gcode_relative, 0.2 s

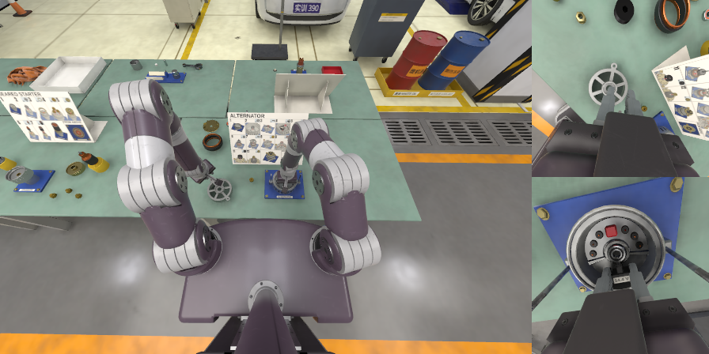R 415 -103 50, 0 -1 -100, -1 -100 1, 33. L 406 271 189, 37 8 -92, 70 -68 22, 22. Base. Head 0 62. Camera 6 0 916, 47 0 -88, 0 -100 0

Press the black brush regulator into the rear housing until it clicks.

T1 G91 G1 X0.4 Y1.5 Z-1.2 A0.0 B0.0 C0.0 S22.8
T2 G91 G1 X0.3 Y-0.3 Z-0.1
